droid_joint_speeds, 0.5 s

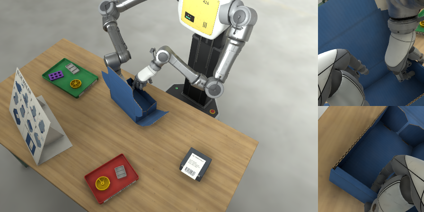R joints 50 48 -69 103 70 -63 -20, 574 -180 829, -4 -34 -94, 13 93 -34, 4, tips 17 35 121, 19 62 120, 7 49 68, -11 47 60. L joints 30 12 -52 117 5 -94 56, 535 -47 942, 1 -13 -99, -97 22 -3, 74, tips 9 10 133, 17 -112 134, 6 -47 81, -11 -43 75. Torso joints 798. Base. Camera 1223 614 2052, -47 -36 -81, -65 76 4

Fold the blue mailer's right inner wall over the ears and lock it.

[0.00, 0.00, 0.00, 0.00, 0.00, 0.00, 0.00, 1.00, 0.000, 0.000, 0.000, 0.000, 0.002, 0.001, 0.000, 0.000, 0.000, 0.000, 0.000, 0.000, 0.06, -0.02, -0.43, -0.06, -0.18, 0.24, 0.37, 0.47, 0.002, -0.022, 0.002, -0.001, 0.022, 0.002, 0.000, 0.000, 0.000, 0.000, 0.000, 0.000, -0.001, 0.000, 0.000, 0.000]
